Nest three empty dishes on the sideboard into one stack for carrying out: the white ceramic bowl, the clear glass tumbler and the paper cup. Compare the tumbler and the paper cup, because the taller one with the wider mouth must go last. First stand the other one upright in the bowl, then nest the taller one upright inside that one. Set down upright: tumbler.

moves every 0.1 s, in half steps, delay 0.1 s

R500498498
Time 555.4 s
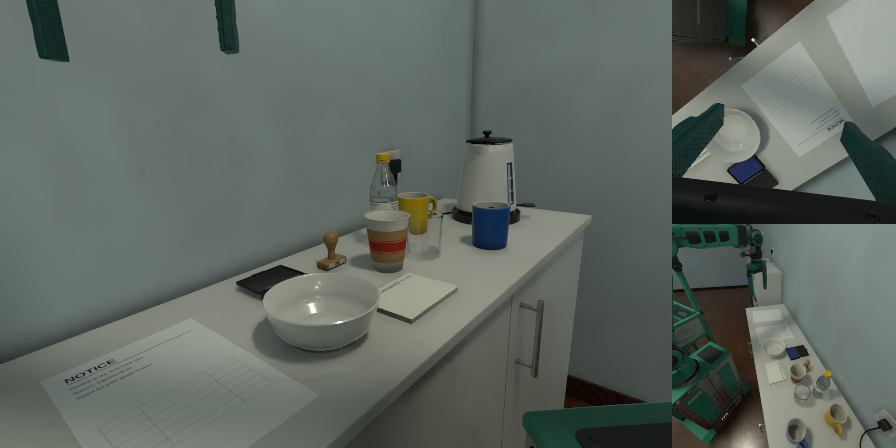C515 R458488337500600500400500497128e557414311

R505502506500504500500
R516508521500512500500
R532514541500518500500
R543520560500522500500
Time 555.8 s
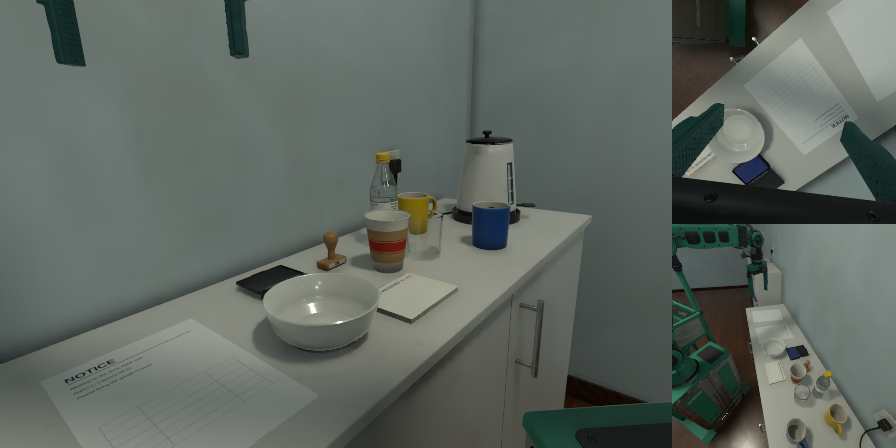C515 R460489340500600499400500502128e559414312

R551524574502526500500
R555526579502528500500
R555528577500528500500
R555528579500530500500
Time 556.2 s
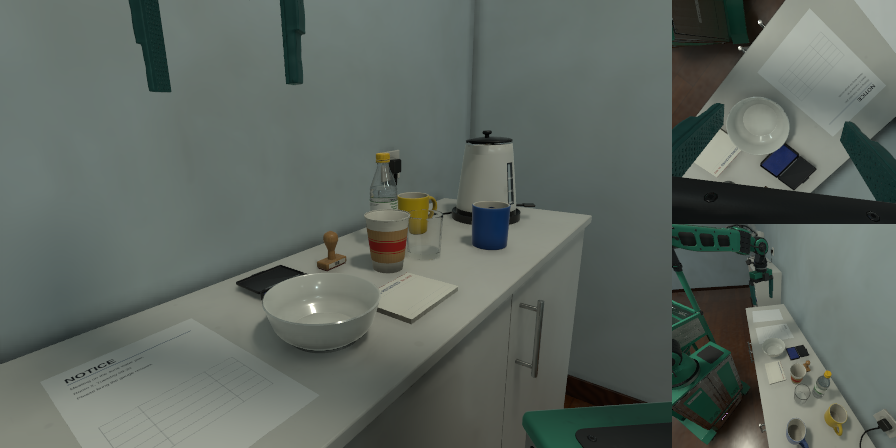C515 R471495356500600500402500521128e566412316

R555528577500534498500
R557528579500536498500
R557526579502536500500
R555526579502536500500
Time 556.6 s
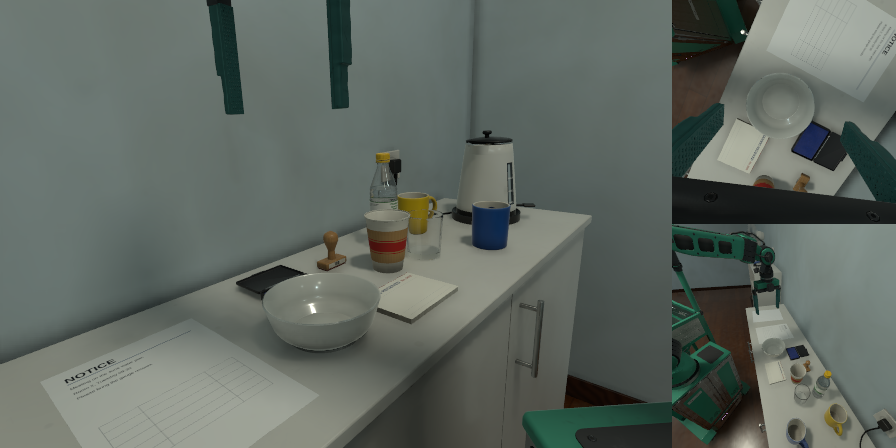C515 R483501372500600499410500544128e571411321

R555526577500536500500
R555528579500536500500
R557526579502538500500
R555528579502538500500
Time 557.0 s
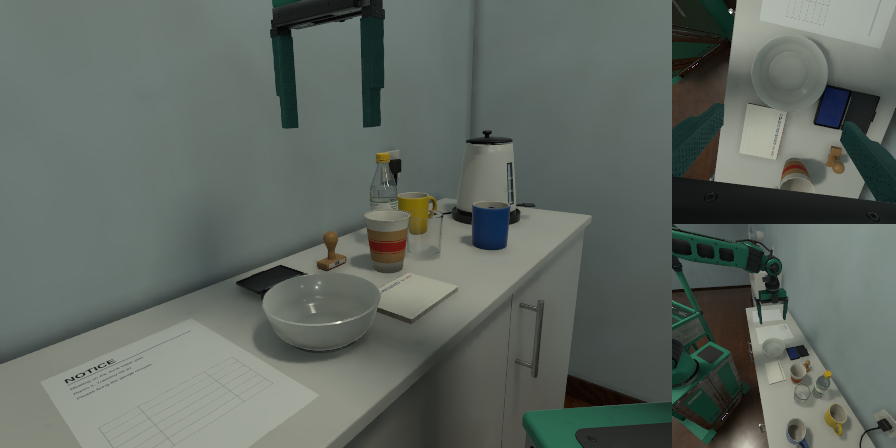C515 R495507389500600499425500566128e575411325

R555528577500538500500
R555528579500538500500
R555528579502538498500
R555526579502536498500
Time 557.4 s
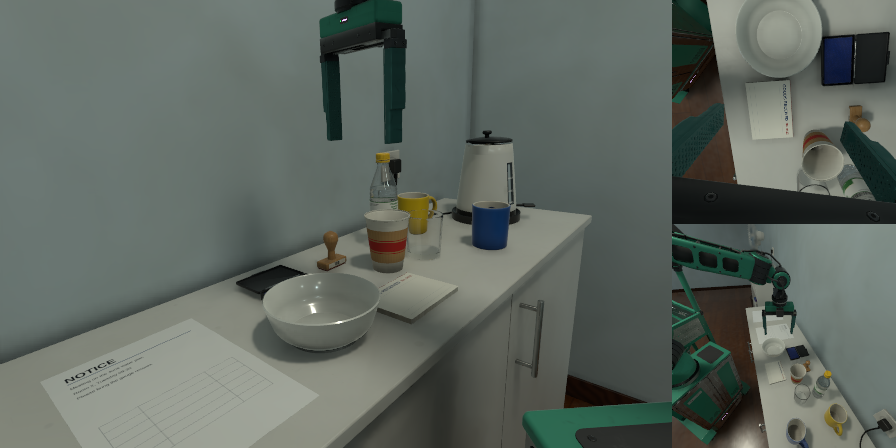C515 R507513406500600499446500584128e576412332

R555528579500536500500
R557526577502534500500e489524563
R555528577502532500500e487528563
R555526579502532500500
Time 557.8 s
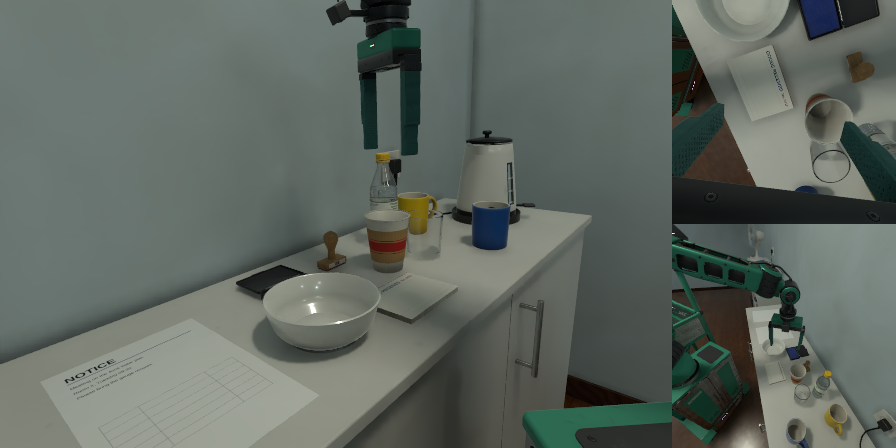C515 R519519423500600500469500595128e577415340

R555528579500530500500
R555528577500528500500
R555532577502524500500
R553534578502522500500
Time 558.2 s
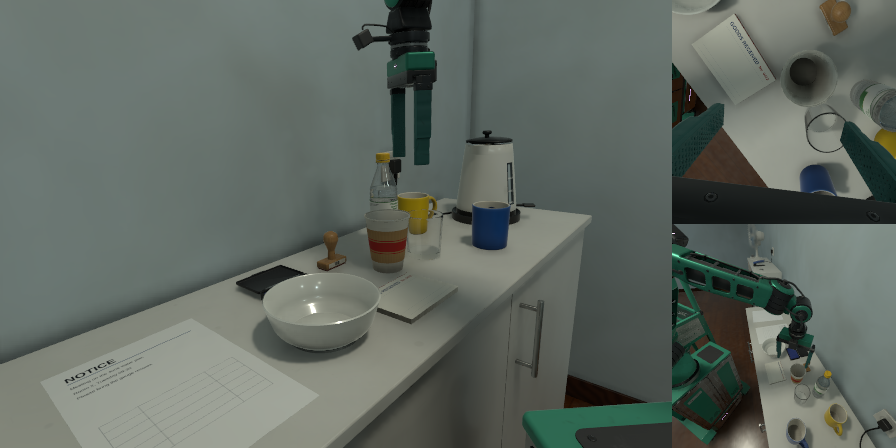C515 R531526440500600499490501599128e577419350

R549540576502518500500
R543548575502512500500
R534556565502506500500
R525564558
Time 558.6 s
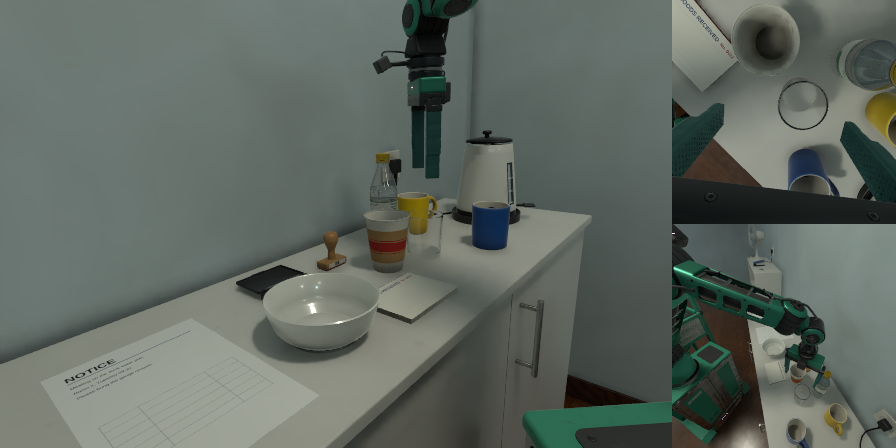C515 R540535456500600500501500600128e578425362

R511558539
R502550526
R497530510
R498514502
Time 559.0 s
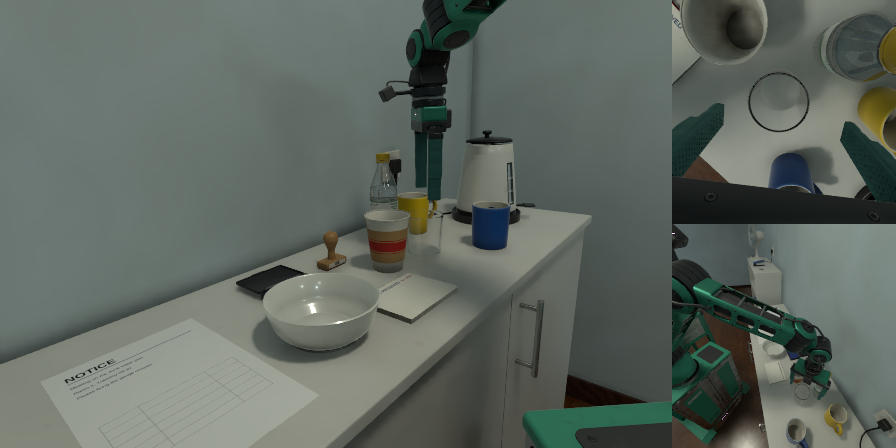C515 R543547464500600500502500600128e577433372

hold
hold
hold
hold
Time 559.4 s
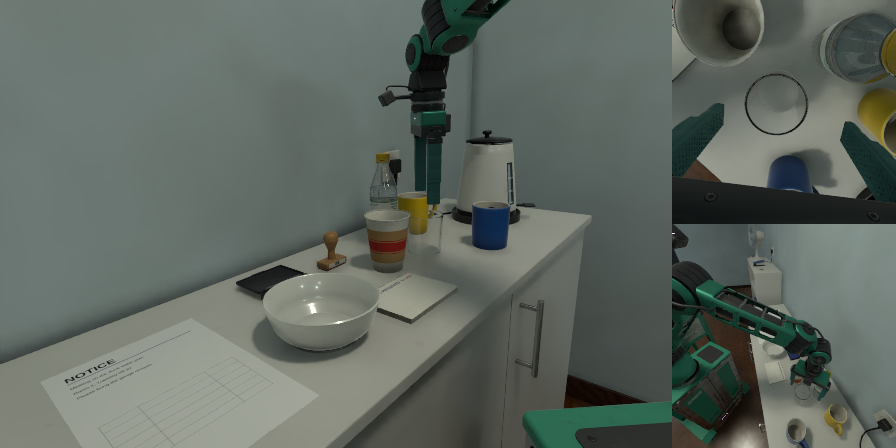C515 R543548464500600500502500600128e576434373

R500494496
hold
hold
hold
R495522492
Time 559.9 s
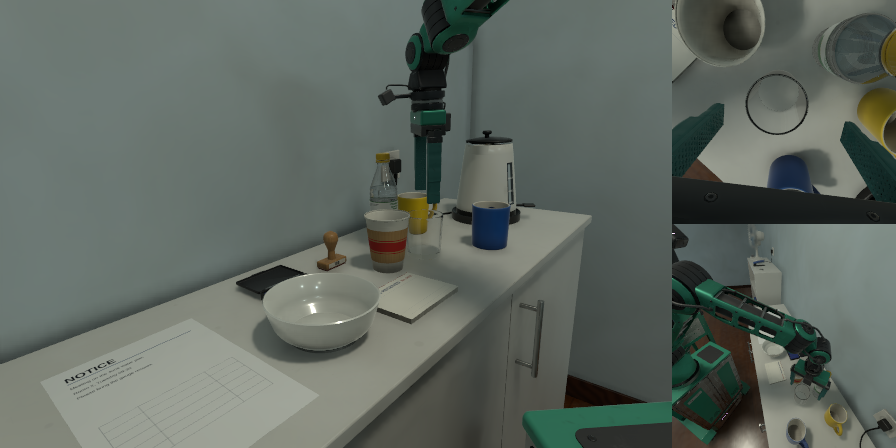C515 R543547464500600500502500600128e577433373

R493548487
R491568485
R493570489
R495564492
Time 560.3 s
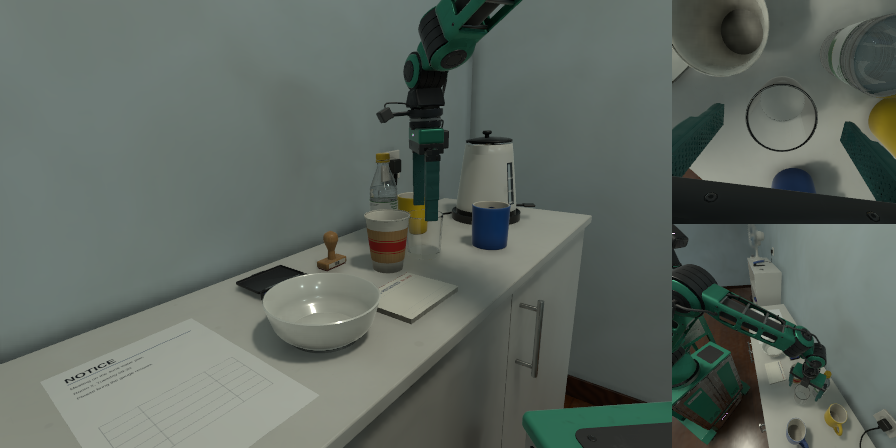C515 R541558462500600500502500600128e576435375

R500544496
R500522498e487534531
R500506498e488528525
Re492524523
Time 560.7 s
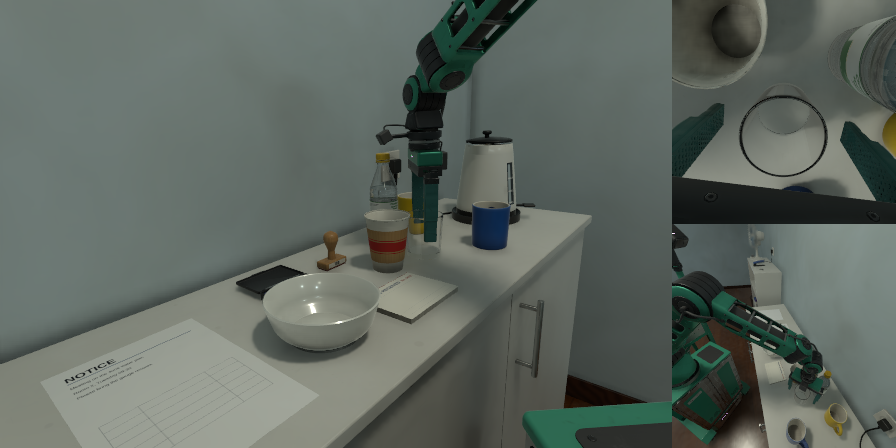C515 R541567462500600500502500600128e574439378

R500498498500500500460
R500496498500500500460
R500496498500500500460
hold
R500498498500500500465
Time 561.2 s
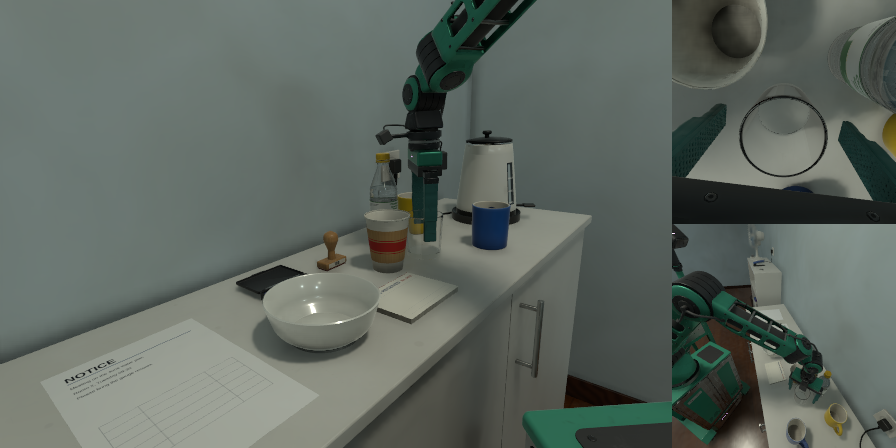C515 R541566462500600500502500600107e574439378

hold
hold
hold
R500498498
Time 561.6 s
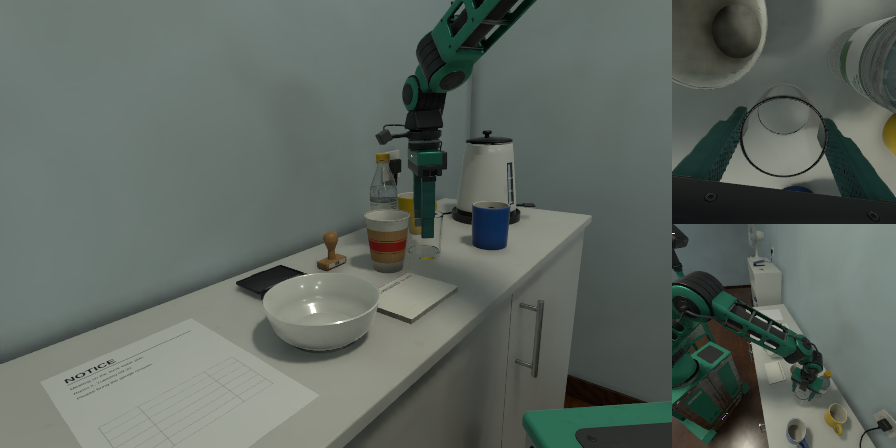C515 R541566461500600500502500600079e574439378

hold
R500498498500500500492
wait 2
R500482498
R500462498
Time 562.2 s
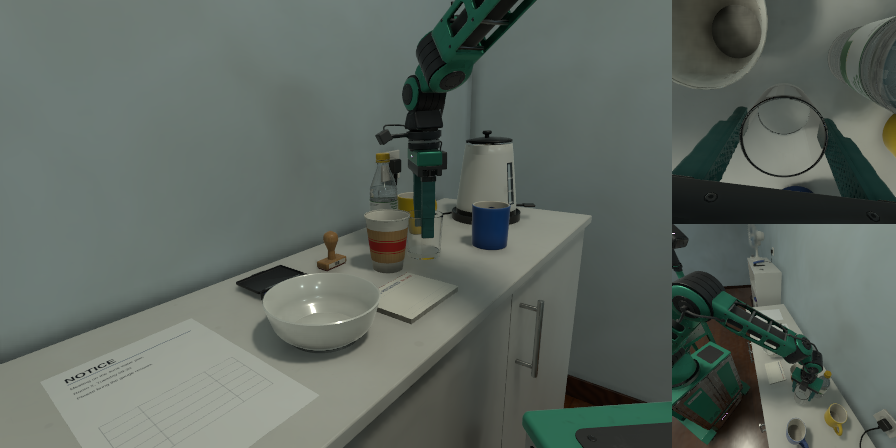C515 R541566461500600500502500600079e574439378

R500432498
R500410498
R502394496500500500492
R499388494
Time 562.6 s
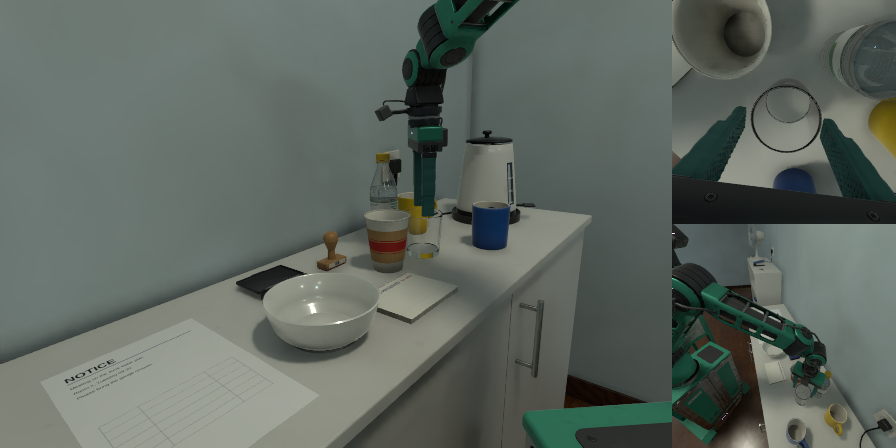C515 R541555462500600500502500600082e575435374

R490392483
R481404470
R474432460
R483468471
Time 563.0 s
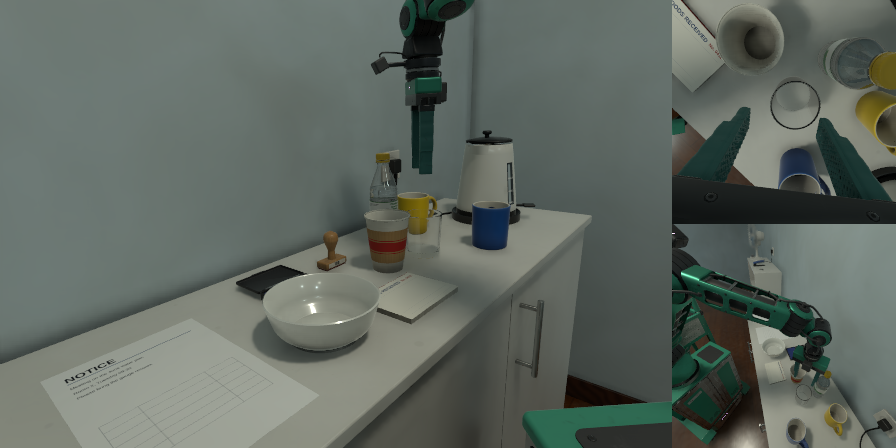C515 R538531458500600500502500600073e577428366

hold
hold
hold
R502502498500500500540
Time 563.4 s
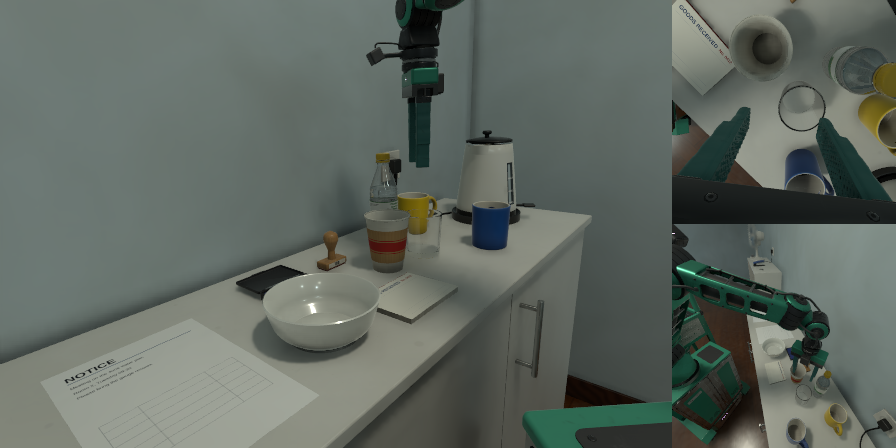C515 R537529455500600500502500600073e577426363

R504516504500500500540
R507534513500500500540
R512552521500500500540
R514560525502500500540
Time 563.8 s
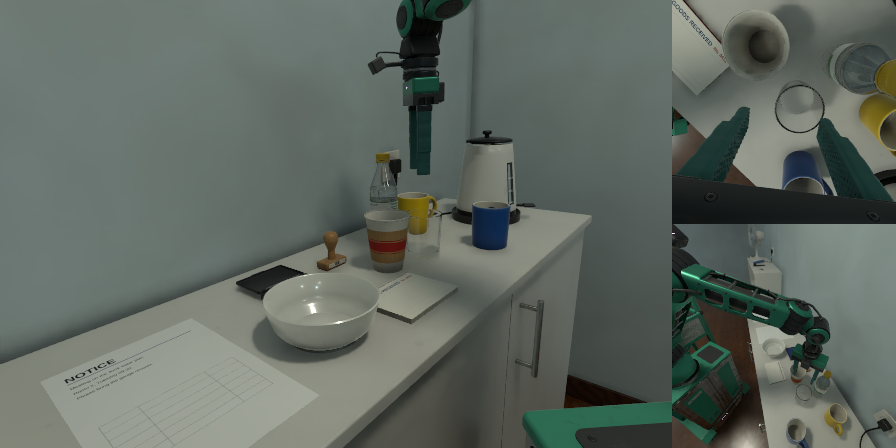C515 R538534457500600500502500600090e577427365

R512568523502500500522
R510570519
R507572513
R505570508
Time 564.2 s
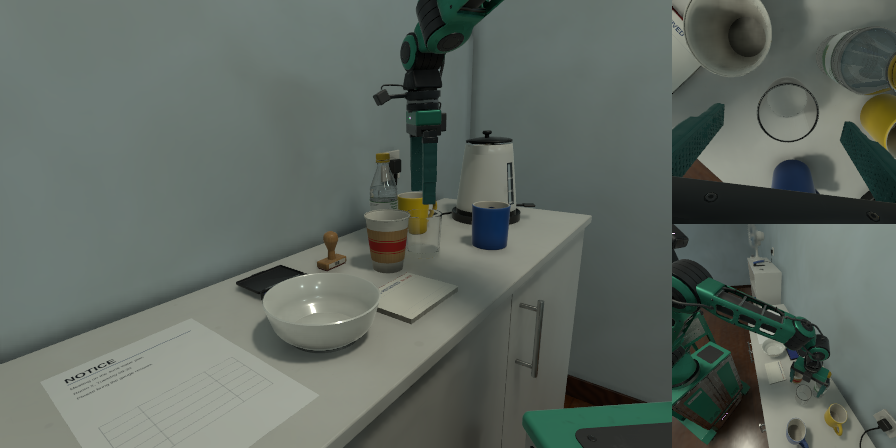C515 R540549462501600500502500600127e576433372

R502568504
R502560500
R500548496
R500532496
